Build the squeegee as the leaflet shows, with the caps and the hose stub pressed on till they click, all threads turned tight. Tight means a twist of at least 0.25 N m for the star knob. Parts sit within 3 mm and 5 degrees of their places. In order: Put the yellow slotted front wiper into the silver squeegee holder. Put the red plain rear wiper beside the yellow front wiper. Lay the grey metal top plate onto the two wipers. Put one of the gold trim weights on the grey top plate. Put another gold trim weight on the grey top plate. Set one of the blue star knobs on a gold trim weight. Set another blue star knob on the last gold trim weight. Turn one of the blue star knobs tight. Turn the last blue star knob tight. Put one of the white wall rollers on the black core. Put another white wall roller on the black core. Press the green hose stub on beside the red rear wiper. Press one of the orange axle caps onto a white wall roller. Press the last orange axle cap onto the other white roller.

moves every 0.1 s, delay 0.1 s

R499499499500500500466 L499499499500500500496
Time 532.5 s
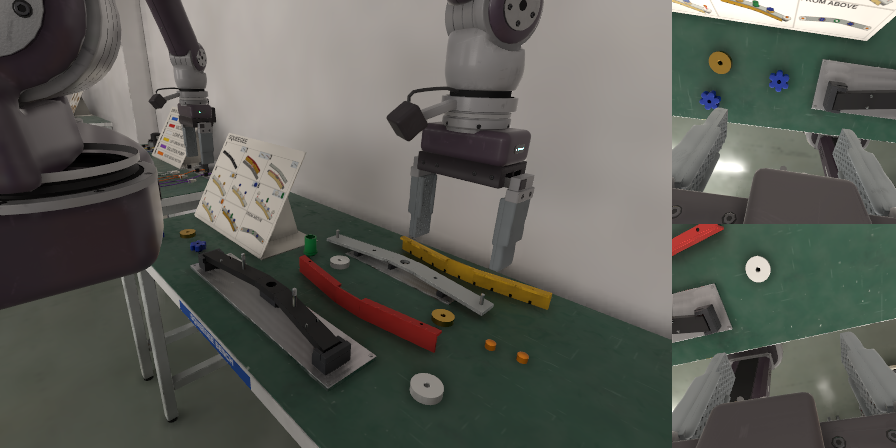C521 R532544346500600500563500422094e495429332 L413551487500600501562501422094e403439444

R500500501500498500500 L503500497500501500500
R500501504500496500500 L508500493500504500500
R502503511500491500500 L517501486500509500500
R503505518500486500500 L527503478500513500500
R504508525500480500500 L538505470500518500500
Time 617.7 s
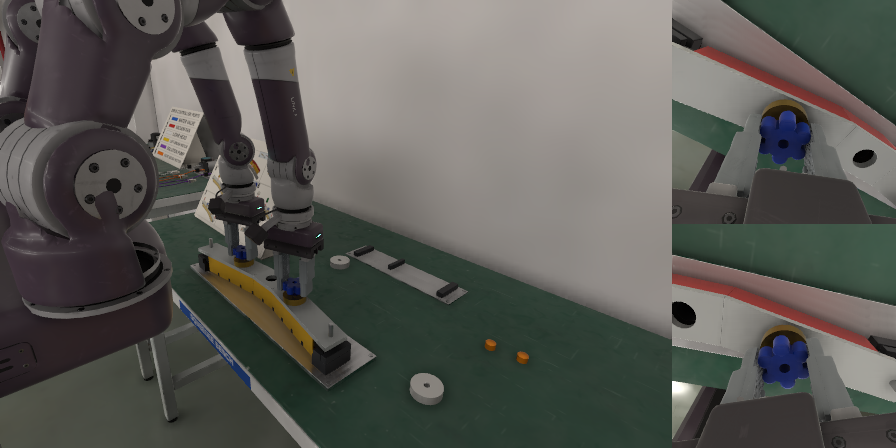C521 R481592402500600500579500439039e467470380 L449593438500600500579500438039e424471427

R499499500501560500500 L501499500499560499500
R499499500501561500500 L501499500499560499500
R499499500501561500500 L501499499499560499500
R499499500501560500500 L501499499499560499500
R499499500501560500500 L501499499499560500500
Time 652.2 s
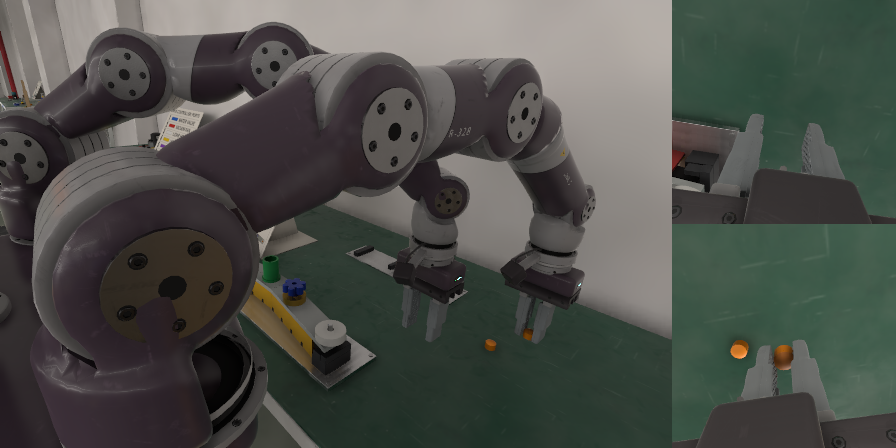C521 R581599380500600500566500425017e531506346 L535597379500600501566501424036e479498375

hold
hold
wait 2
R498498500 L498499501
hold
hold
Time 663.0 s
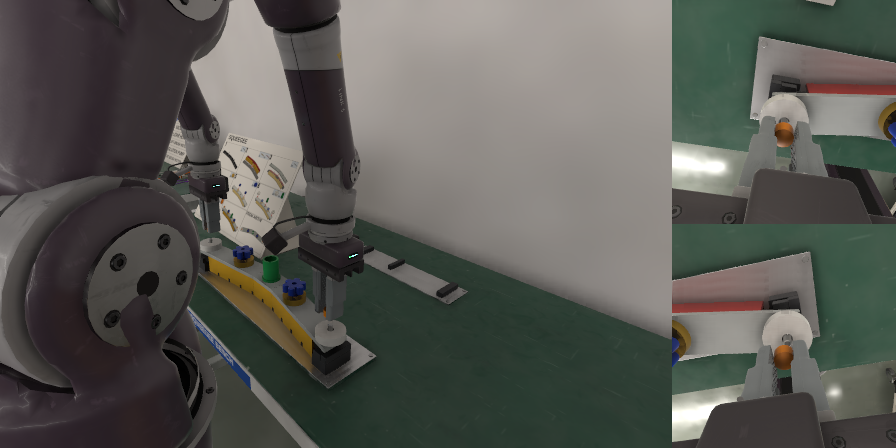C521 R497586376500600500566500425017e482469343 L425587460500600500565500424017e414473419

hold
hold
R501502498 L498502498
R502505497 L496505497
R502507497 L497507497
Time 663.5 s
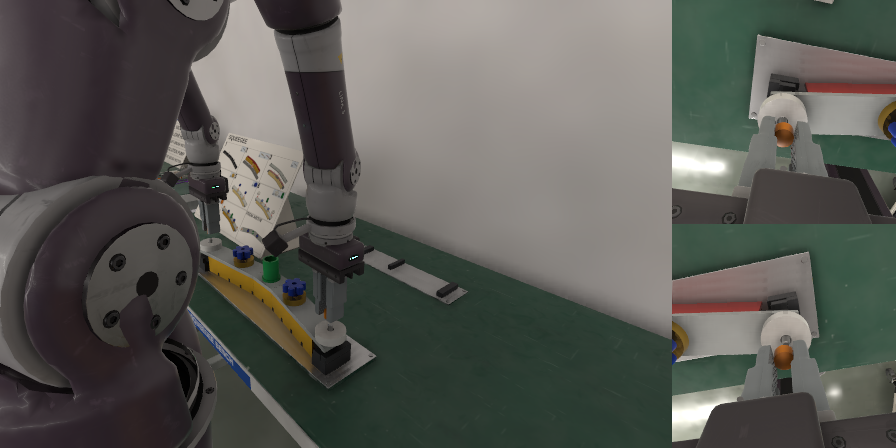C521 R497588376500600500566500425017e483470343 L425588459500600500565500424017e414474419

R501507498 L499507498
R500506499 L500506499
R500506499 L500505499
R500506499 L500505499
R500506498 L500506498
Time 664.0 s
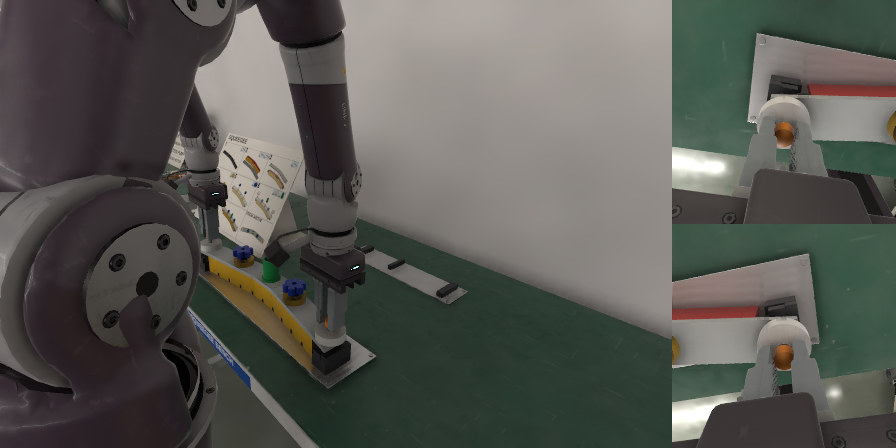C521 R497591376500600500566500425017e484473345 L424591459500600500565500424017e414476421

R500504499
R500502499
hold
L500500500
hold
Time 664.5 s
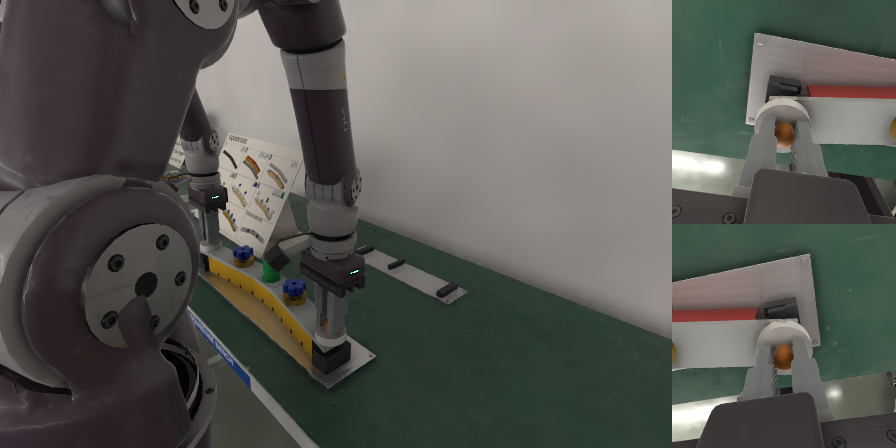C521 R497592376500600500566500425017e484473346 L424593458500600500565500424017e415477422

R500502498 L500502500
R500504498 L500504500
R500506498 L500506500
R500507498 L499507500
hold
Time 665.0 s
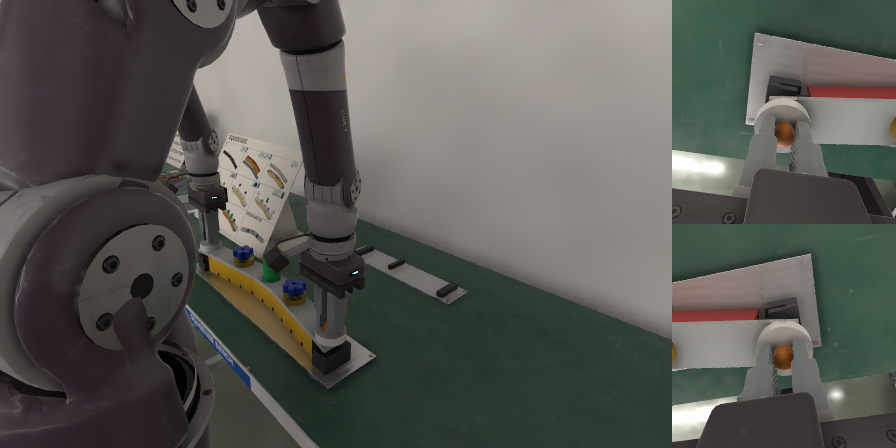C521 R497593376500600501566501425017e484474346 L424593458500600500565500424017e415477422

R500507498
hold
R500506498
R500504498 L500504500
R500501498 L500501500
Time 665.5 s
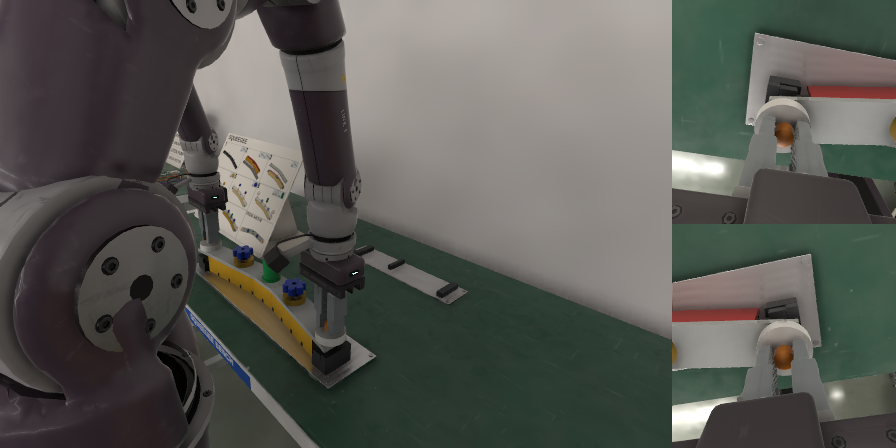C521 R497593376500600501566501425017e484474346 L424593458500600500565500424017e415477422

R500498498 L499499500
R500496498 L499497500
L499496500
R500496498
hold
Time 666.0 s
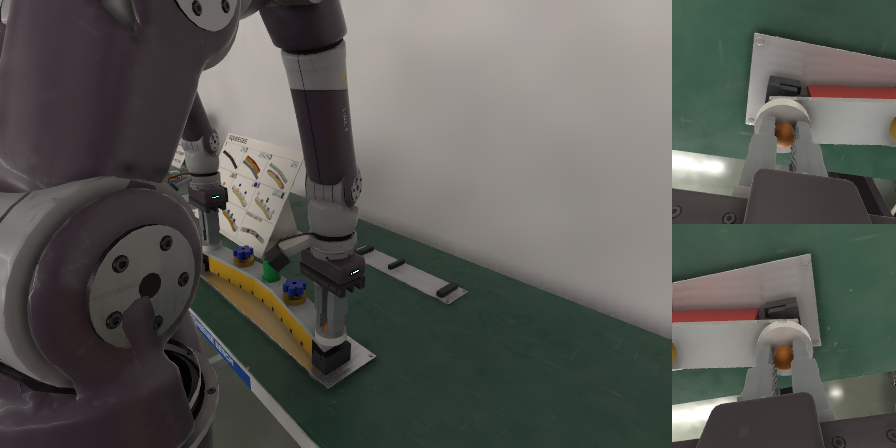C521 R497592376500600500566500425017e484473346 L425593458500600500565500424017e415477421

hold
R500498498 L500498499
R500500498 L500499500
hold
R500499498500500500515 L500499500501500500515
hold
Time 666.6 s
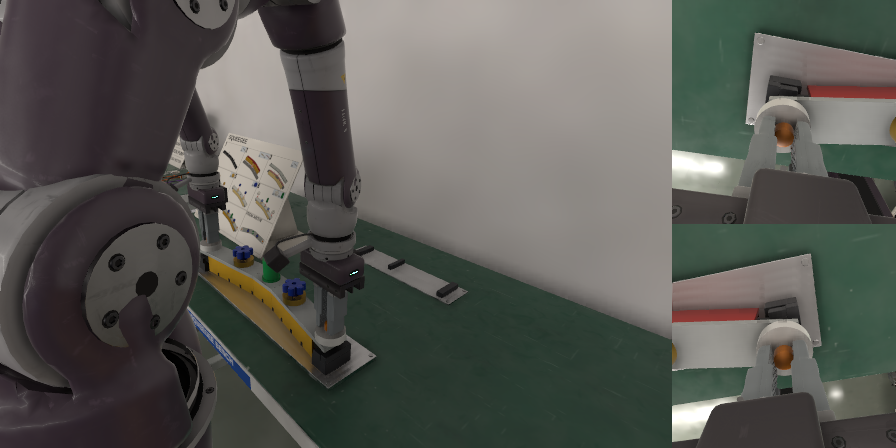C521 R497593376500600500566500425022e484474346 L424593459500600500565500424032e415477422

L500499499500500500500
hold
R500498499 L499498499
R501493498 L498493500
R503486496 L497486501
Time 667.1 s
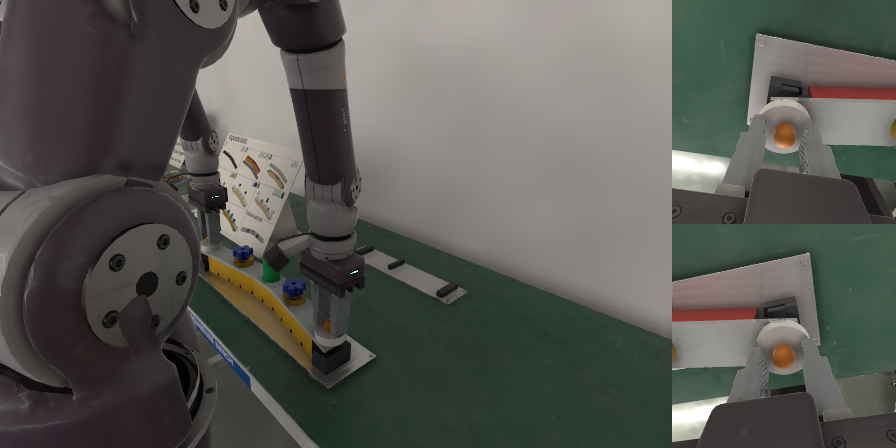C521 R497591375500600500566500425032e484473345 L424592459500600500565500424032e414476421

R506473492 L495472504
R508461490 L493461507
R508455489 L491455508
R508457489499500500540 L491456508500500500540
R507467492499500500540 L493466507500500500540
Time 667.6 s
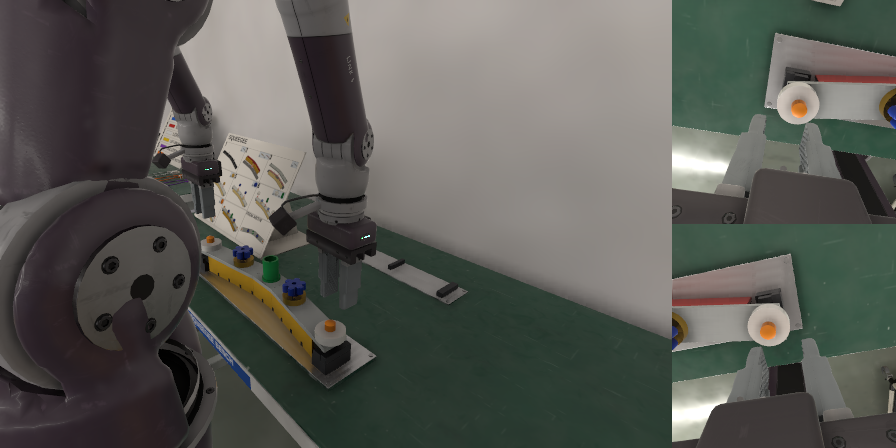C521 R501573371500600501566500425032e481461333 L421574463500600501565500424044e410466414

R504479494499500500540 L496478504499500500536
R502490497499500500518 L498490502
L499496500
R500499499500500500500 L500499499
hold
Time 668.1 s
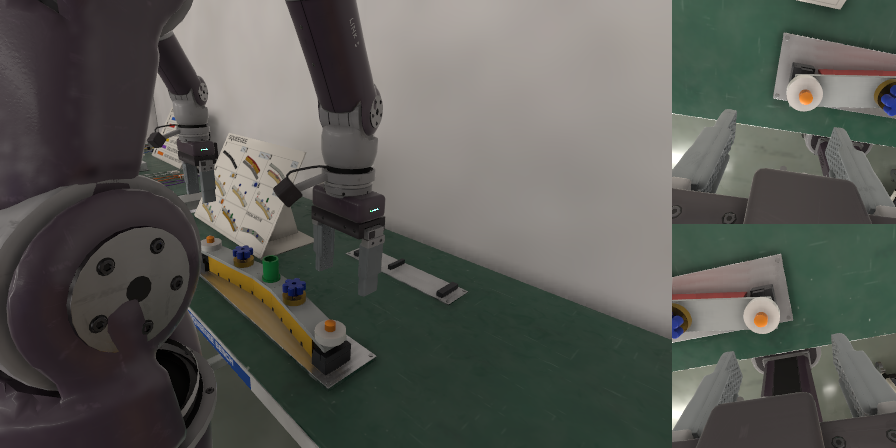C521 R502568370500600500566500425080e480458330 L419568464500600500565500424080e409464413

hold
hold
hold
hold
hold
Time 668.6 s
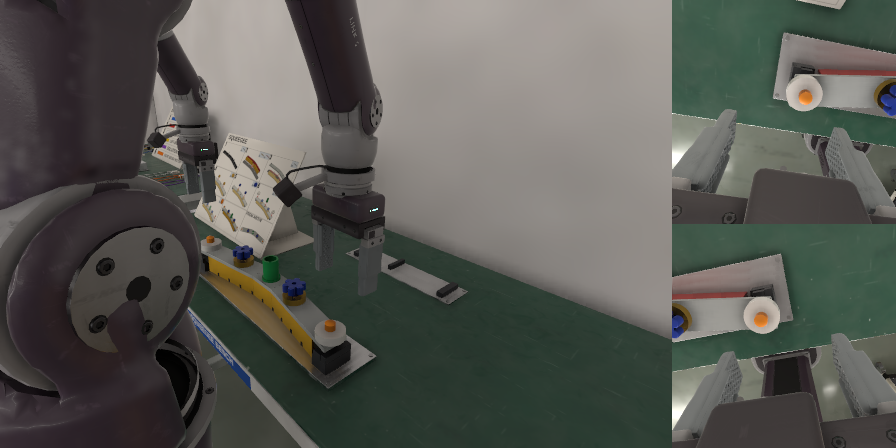C521 R502567370500600500566500425080e480458330 L419568464500600500565500424080e409464413

hold
hold
hold
hold
hold
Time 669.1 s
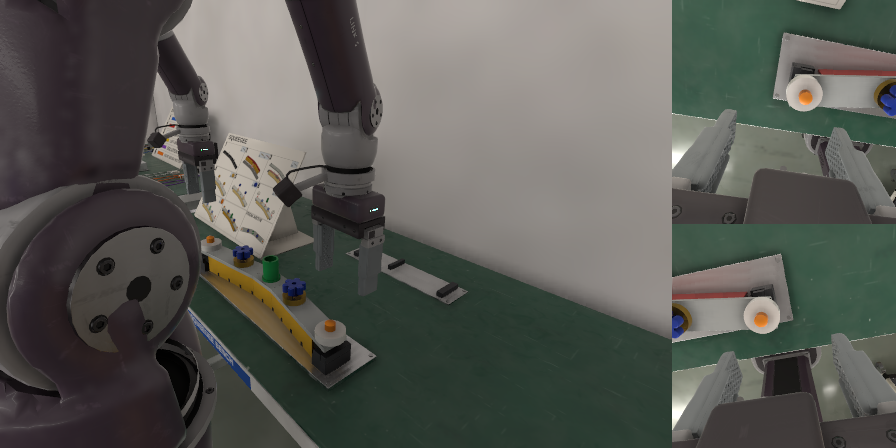C521 R502567370500600500566500425080e480458330 L419568464500600500565500424080e409464413

done
